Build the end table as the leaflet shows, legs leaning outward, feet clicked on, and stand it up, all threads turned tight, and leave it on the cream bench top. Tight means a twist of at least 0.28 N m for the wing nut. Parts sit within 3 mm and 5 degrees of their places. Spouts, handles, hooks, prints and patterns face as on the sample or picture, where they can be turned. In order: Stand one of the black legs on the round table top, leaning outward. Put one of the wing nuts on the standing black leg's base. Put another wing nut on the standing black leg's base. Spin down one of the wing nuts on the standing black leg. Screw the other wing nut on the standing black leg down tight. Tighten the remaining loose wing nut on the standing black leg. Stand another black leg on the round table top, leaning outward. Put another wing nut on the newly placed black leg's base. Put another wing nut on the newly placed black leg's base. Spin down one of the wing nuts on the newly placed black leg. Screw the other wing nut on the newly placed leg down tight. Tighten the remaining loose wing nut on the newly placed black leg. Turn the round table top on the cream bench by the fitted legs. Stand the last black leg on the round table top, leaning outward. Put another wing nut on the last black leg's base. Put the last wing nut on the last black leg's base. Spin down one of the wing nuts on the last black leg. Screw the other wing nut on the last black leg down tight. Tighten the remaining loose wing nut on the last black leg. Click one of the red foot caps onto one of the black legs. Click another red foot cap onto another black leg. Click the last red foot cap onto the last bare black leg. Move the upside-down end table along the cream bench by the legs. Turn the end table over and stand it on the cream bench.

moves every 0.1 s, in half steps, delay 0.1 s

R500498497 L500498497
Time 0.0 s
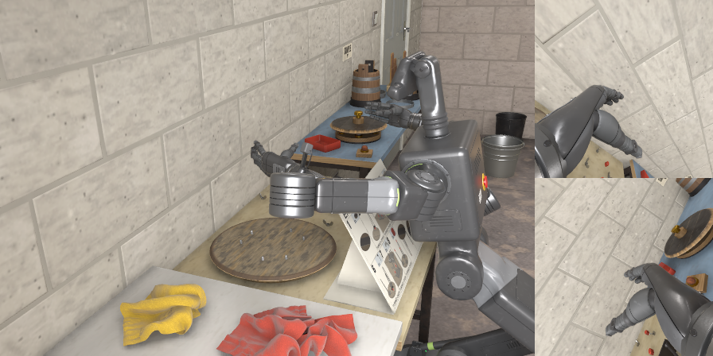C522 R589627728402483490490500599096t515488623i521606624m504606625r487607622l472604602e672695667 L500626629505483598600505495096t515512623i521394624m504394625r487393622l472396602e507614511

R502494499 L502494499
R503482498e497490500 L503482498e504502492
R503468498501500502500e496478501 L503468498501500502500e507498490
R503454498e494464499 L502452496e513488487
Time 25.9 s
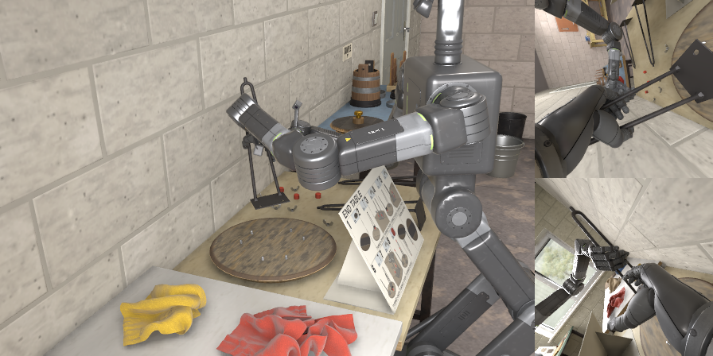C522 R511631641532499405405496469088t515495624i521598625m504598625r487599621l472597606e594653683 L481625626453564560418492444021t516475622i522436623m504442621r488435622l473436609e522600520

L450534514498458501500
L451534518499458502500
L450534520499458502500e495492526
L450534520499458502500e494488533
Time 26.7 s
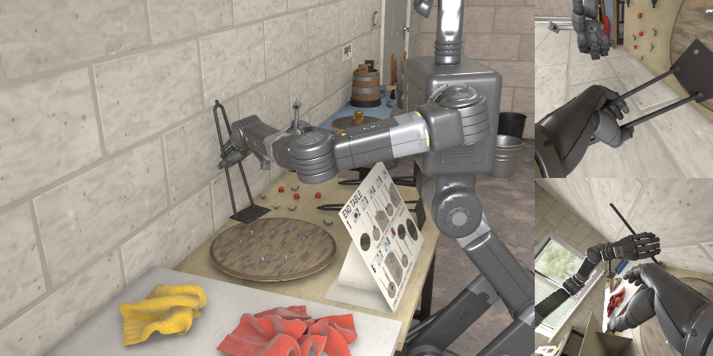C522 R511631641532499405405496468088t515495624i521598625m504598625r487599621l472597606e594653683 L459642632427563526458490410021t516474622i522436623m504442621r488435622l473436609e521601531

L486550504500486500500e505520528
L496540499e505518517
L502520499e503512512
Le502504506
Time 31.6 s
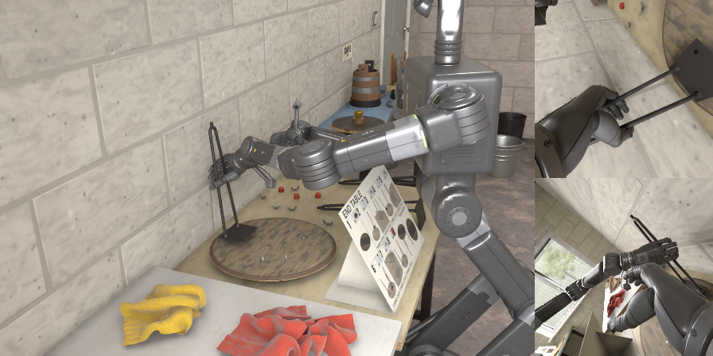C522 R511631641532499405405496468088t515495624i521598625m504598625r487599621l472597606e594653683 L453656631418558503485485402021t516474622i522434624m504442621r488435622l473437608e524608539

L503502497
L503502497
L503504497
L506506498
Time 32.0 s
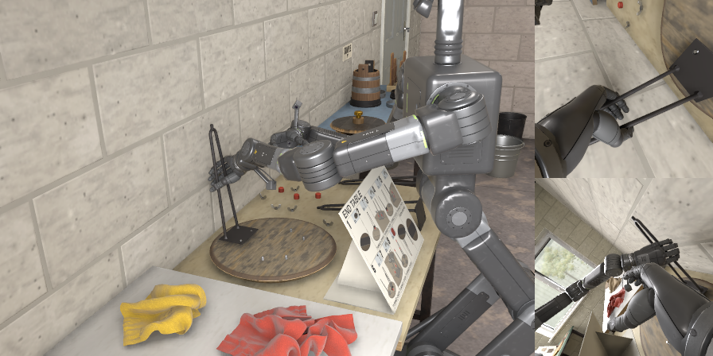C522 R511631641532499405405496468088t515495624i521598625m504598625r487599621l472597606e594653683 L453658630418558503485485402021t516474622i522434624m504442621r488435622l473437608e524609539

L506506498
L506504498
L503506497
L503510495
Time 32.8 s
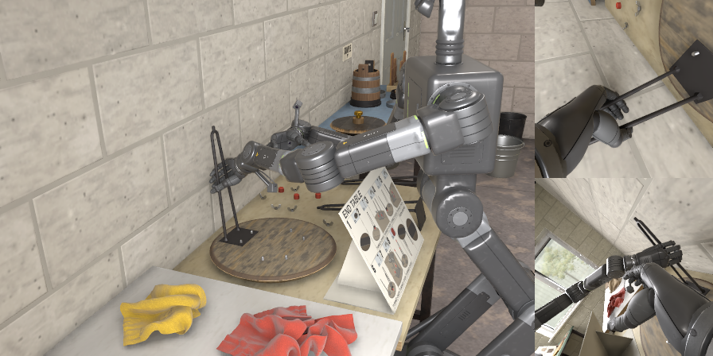C522 R512631641532499405405496468088t515495624i521598625m504598625r487599621l472597606e594653683 L453659631418558503485484402021t514474622i521434624m504442621r488435622l472436608e525610540

hold
Lt502471490
hold
hold
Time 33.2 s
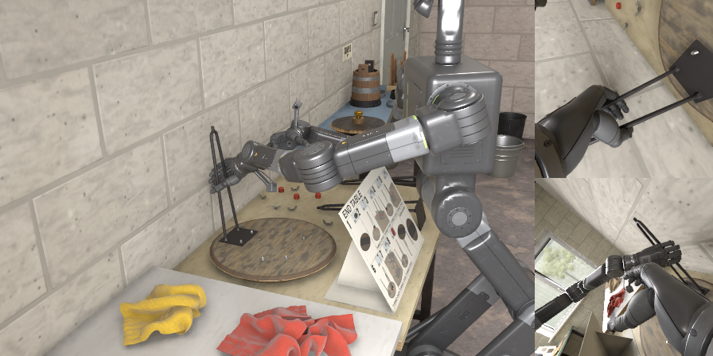C522 R511631641532499405405496468088t515495624i521598625m504598625r487599621l472597606e594653683 L453659631418558503485484402021t515474622i521434624m504442621r488435622l472436608e525610540

Rt500499500i500501500m500496500r501499500
Rt500497500i498504500m500477494r500484499l500496502
Rt500495500i496506499m501454475r501457486l503470502
Rt500494499i495505498m502456458r502447462l507445484
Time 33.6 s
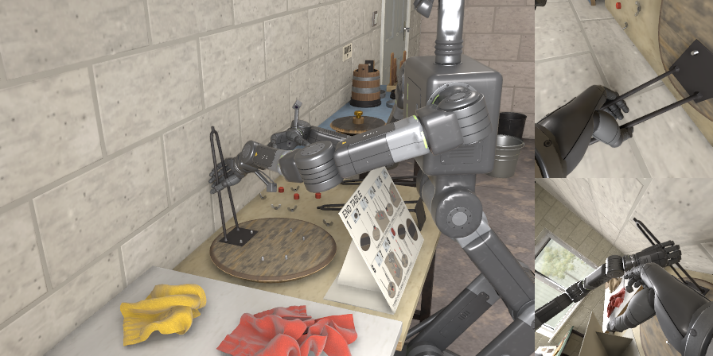C522 R511631641532499405405496468076t515491624i518604625m505559608r488564613l474575610e594653683 L453659631418558503485484402021t515474622i521434624m504442621r488435622l472436608e525610540

Rm501474459r503463450l506451458
Rr501487463l503477454
Rm501498491r501499484l500497475
Rm500499497r500500495l500502491
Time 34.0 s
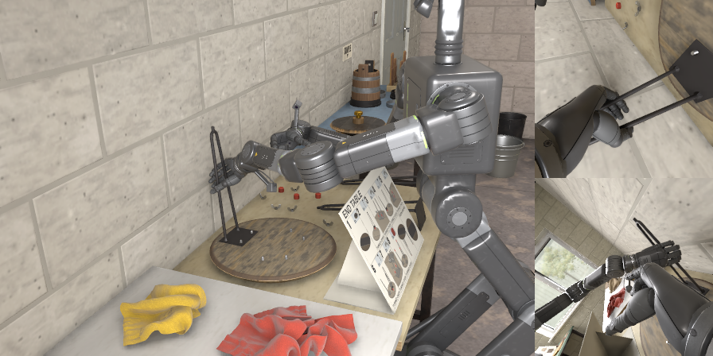C522 R511631641532499405405496468070t515488623i515601625m506544575r490540568l478538563e594653683 L453659631418558503485484402021t515474622i521434624m504442621r488435622l472436608e525610540

Rl500501497 L503494497
Rm500500499l500501497
hold
hold
R505508509509510495500t500501500i499500500 Lt501474491i499513497
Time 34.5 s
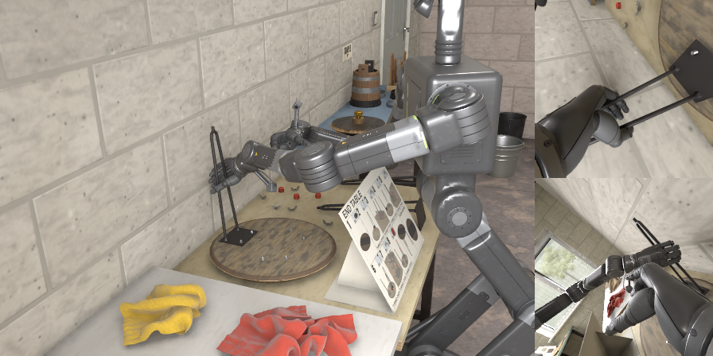C522 R511631641532499405405496468070t515488623i515601625m506544574r490540566l478539560e594653683 L453659631418558503485484402021t515474622i521434624m504442621r488435622l472437608e525610540

R508522521518520491500t500506501i500494500 L501500498501500502500t500488497i500506499
R512536536527532486500t500511501i500490500 Lt500501500i500499500l500499500
R514544542533538485500t500515501i500489500 L503500497500498500500m500499500r500499500
R513550546538544481500t500513500i500489500 L503498495t499500500i500498500m500498500r500498500l500498500
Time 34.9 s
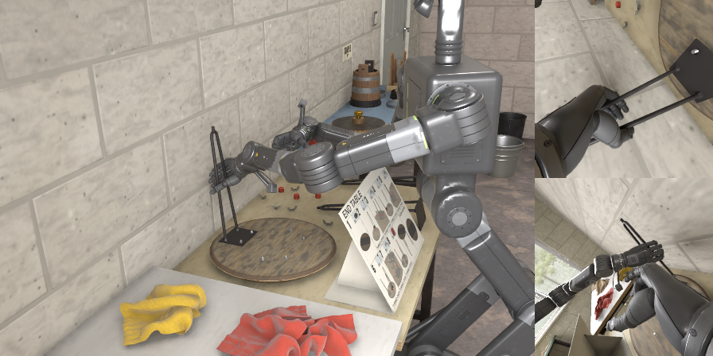C522 R512637647515512402401507486053t515500624i515591626m506544574r490540566l478539560e604651688 L453659631418557503486484402025t516477623i521432624m504442621r488435622l472436608e525611540

R513552546540544479500t500512500i500489500 Lt499500500i500498500m500497500r500497500l500497500
R513554548540546479500t500512500i500490500 Lt500502500i500497500m500495500r500495500l500496500
R513554548540546481500t500512500i500489500 Lt500510501i500488501m500484503r500485500l499485501
R511556547542548480500t500510500i500488500e559478511 Lt500518501i500480501m500480503r500484500l499475500
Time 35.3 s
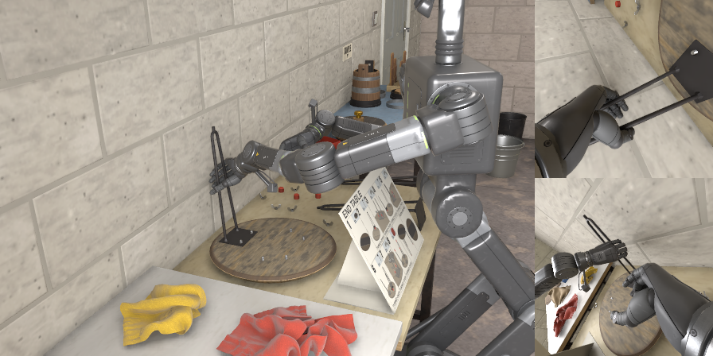C522 R514650658486540409405520524028t515517624i515575626m506544574r490540566l478539560e619645693 L453659631418557502486484402043t515484624i521423625m504429623r487423622l472423609e525611540

R510556545542548478500t500509500i500487500e546488502 L501498498t500519501i500480501m500479503r500481500l500473496
R510556545542548478500t500509500i500493500e534500489 L501498498t500514500i500486500m500481501r500484500l502480494
R510554543542546478500t500510500i500494500e521512478 Lt500507500i500494500l503490495
R508554543542546480500t500504499i501492498r500500499 Lm500493500l503497498
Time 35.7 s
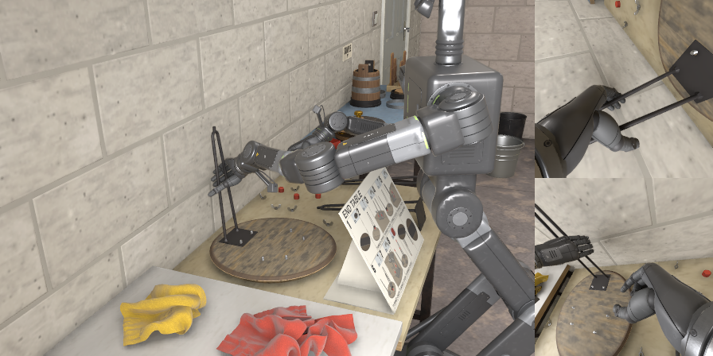C522 R515661666470562428418523553013t515527625i515565626m506544574r490540566l478539560e626645692 L453659630418557502486484402079t515501624i521405625m504408625r487406622l473399604e525611539

R506556544542548478500t501516495i503480493m500500498r500500498l501500498 L504498499
R506558544542548478500t500502500i500501500m500500501r500501500l501500500 L511492501
R506558544542548478500t501507498i501496499m500500499r500500499l500500499 L522484504l500503502
R506560544542546478500t499494502i498510503m500500501r500500501l500500501 L536474505l500504503
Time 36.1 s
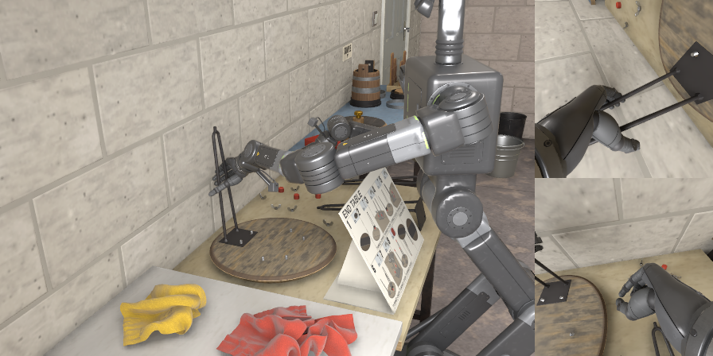C522 R516674677462584462445513583000t516536622i517555623m506544574r490540565l479539559e625651683 L456658631418557502486484402081t515502624i521405625m504406625r488405622l474400604e525611539

R505564542542546478500t500496502 L552466502l499505503
R503568534536540482500t499496502 L572458497l499502501
R502570522527530486500 L586456495l499501501
R501562512516516491500 L596468494
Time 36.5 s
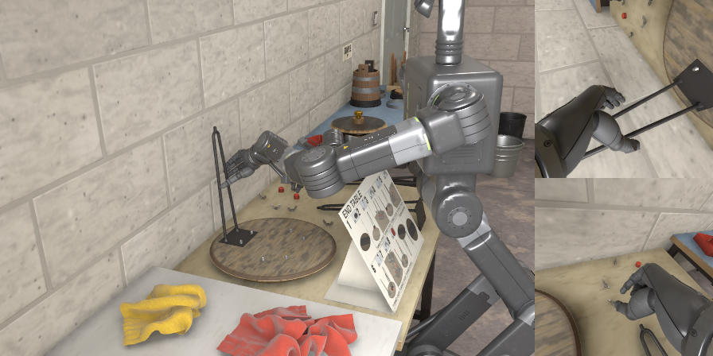C522 R516688684466593490467499594007t515531625i515562625m506544574r490540566l479539560e619657673 L470650631418557503486484402081t515502624i521405625m504406625r488405622l473404606e525612533

R502548506 L596480496l499500500
R502528501504502499500 L588492495
L572496497
L540498495
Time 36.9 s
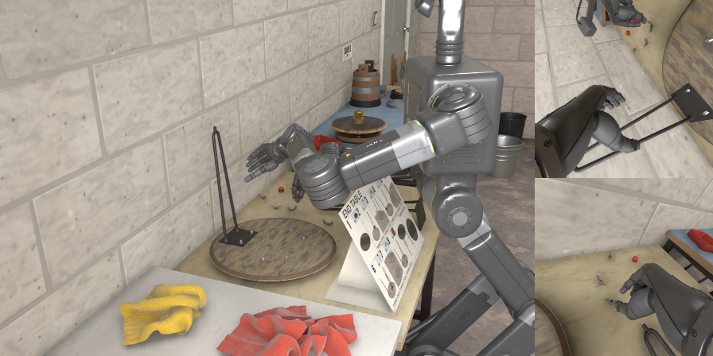C522 R517693685466594492469496595007t515531625i515562625m506544574r490540566l479539560e619658670 L484649630418557503486484402081t515502624i521405625m504406625r488405622l472404607e527616529

R499498498 L516500498
hold
hold
hold
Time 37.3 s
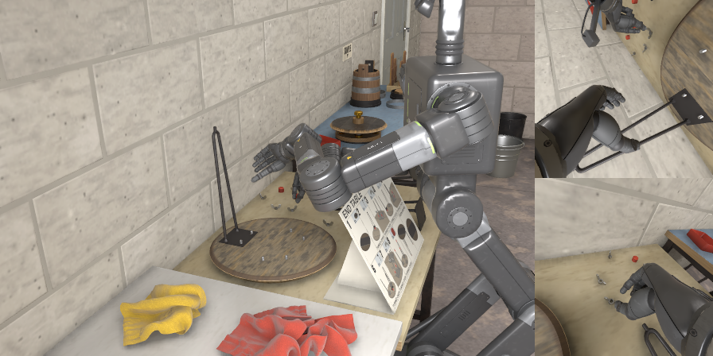C522 R516693685467594492469497595007t515531625i515562625m506544574r490540566l479539560e619658670 L486649630418557502486484402081t515502624i521405625m504406625r488405622l472404607e527617529

hold
hold
R498498499 L500500500
hold
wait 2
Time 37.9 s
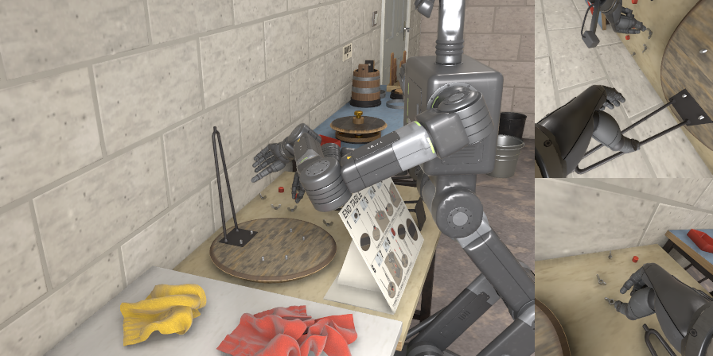C522 R516693685467594492469497595007t515531625i515562625m506544574r490540566l479539560e619658670 L486649631418557502486484402081t515502624i521405625m504406625r488405622l472404607e527617529

hold
R502502499
R500508500
R500512500e502498506
R499510498
R500510500
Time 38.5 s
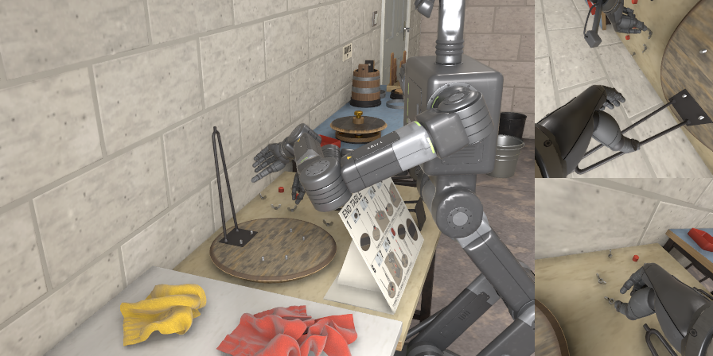C522 R516695685467594492469497595007t515531625i515562625m506544574r490540566l479539560e619658671 L486649631418557502486484402081t515502624i521405625m504406625r488405622l472404607e527617529

R502510499 L499498498
R502512499
R499510498
R499510498
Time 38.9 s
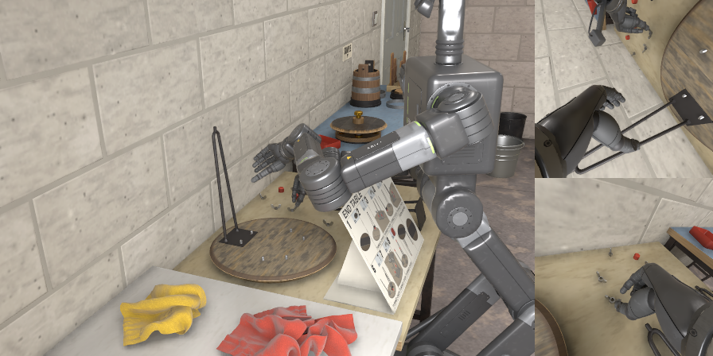C522 R516697686467594492469497595007t515531625i515562625m506544574r490540566l479539560e619658670 L486649631418557502486484402081t515502624i521405625m504406625r488405622l472404607e527617529

R499510498
R502512499
R502512499
R499510498
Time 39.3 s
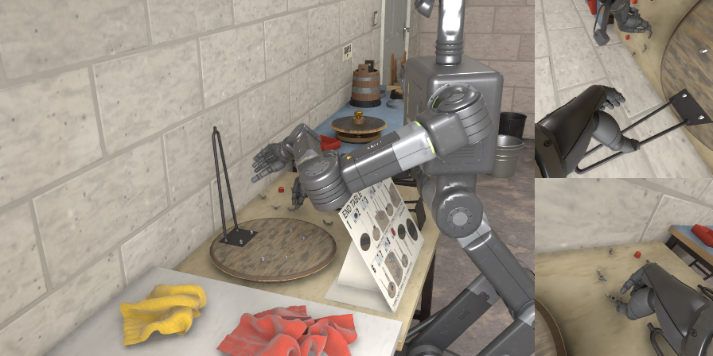C522 R516700686467594492469496595007t515531625i515562625m506544574r490540566l479539560e620658670 L486649631418557502486484402081t515502624i521405625m504406625r488405622l472404607e527617529

R499510498
R499510498
R501510498
R499498498
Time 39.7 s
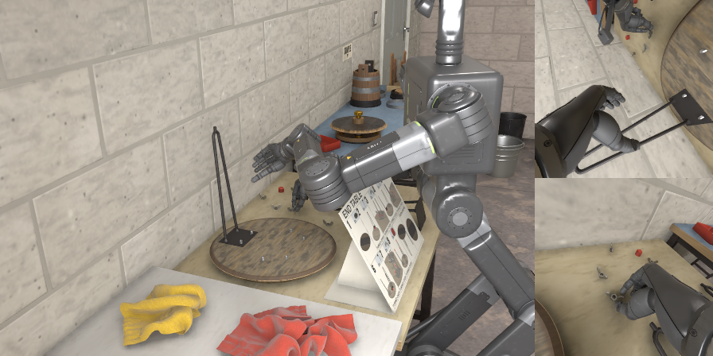C522 R516701686466594492468496595007t515531624i515562625m506544574r490540566l479539560e620659669 L486649631418557502486484402081t515502624i521405625m504406625r488405622l472404607e527617529

hold
Rt500499500
Rt500499500
R501498498
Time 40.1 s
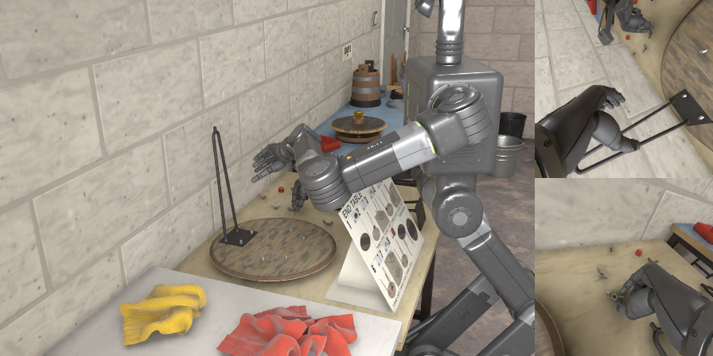C522 R516701686467594492469497595007t515531624i515562625m506544574r490540566l479539560e619659669 L486649631418557502486484402081t515502624i521405625m504406625r488405622l472404607e527617529

hold
hold
R501494498498500501500
R501492498t500503500i500498500
Rt500505500i501496500
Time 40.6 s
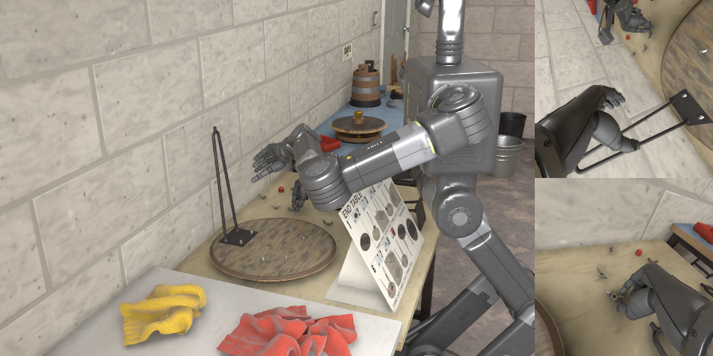C522 R516701685466594492469497595007t515531624i515562625m506544574r490540566l479539560e620659669 L486649631418557502486484402081t515502624i521405625m504406625r488405622l472404607e527617529

R500494500t500505500
Rt500505500i501496500
Rt500505500i500496500
Rt500505500i500496500
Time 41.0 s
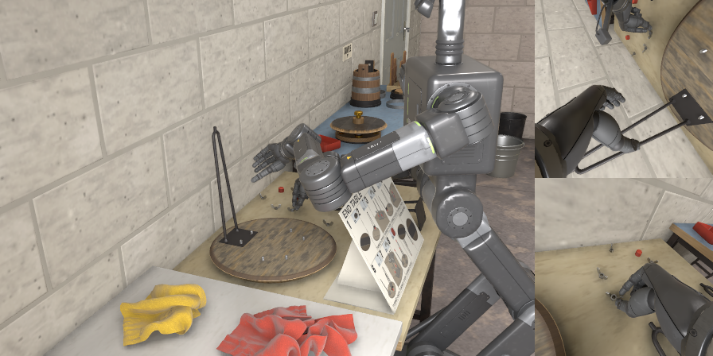C522 R516700686466594491469497595000t515537625i516557625m506544574r490540566l479539560e620659670 L486649631418557502486484402081t515502624i521405625m504406625r488405622l472404607e527617529

Rt500505500i500496500
Rt500501500i500498500
Rt500505498i501495498m500500498r500500499l500500499
Rm500500497r500500497l500500497
